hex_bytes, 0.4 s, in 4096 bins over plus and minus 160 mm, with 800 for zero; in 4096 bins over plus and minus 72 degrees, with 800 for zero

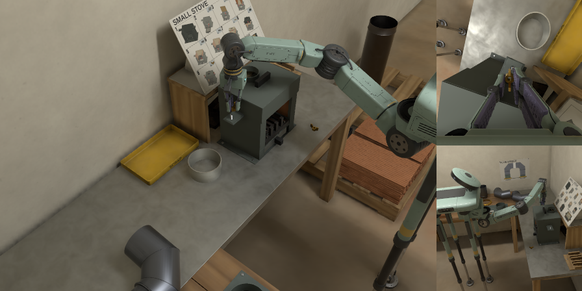R 20 999 1210, 1 100 -1, -96 1 29, 15. Base. Camera 1266, -3 71 71, 100 4 0

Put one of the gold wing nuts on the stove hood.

7D084D7D6800800800ECE800800800
